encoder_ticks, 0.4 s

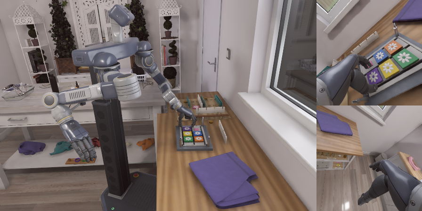R joints 45 95 97 111 -69 -111 -138, 140 -527 254, 0 0 -100, 96 -27 0, 96, tips 15 -12 123, 21 106 124, 4 106 125, -13 107 122, -28 104 102. L joints 63 37 -119 113 -5 -87 82, 393 133 67, 1 -1 -100, -95 -31 -1, 58, tips 15 -10 124, 24 -83 125, 6 -83 125, -10 -41 60, -22 -40 54. Torso joints 634. Base. Camera 716 -1077 755, -36 84 -40, 93 37 -5
2565,3132,3148,3313,1268,790,479,96,15,-12,123,21,106,124,4,106,125,-13,107,122,-28,104,102,2764,2469,699,3337,1988,1063,2978,58,15,-10,124,24,-83,125,6,-83,125,-10,-41,60,-22,-40,54,634,0,0,2048

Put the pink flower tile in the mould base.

2565,3133,3147,3314,1267,789,479,96,15,-12,123,21,106,124,4,106,125,-13,107,122,-28,104,102,2886,2507,742,3429,2033,963,2986,59,15,-10,124,24,-83,125,6,-83,125,-10,-41,65,-21,-39,59,634,0,0,2048
